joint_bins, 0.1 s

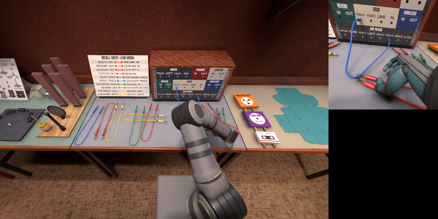R joints -27 60 -57 126 -50 -76 100, 471 -62 32, 19 60 -78, 95 -31 0, 13, tips 14 22 91, 14 57 91, 5 37 63. Torso joints 561. Base. Head 0 49. Camera 18 159 711, 66 0 -75, 0 -100 0

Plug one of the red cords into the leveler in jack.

125 127 127 129 128 130 127 74 127 123 128 127 132 128 128 128 128 128 128 128 128 128 128
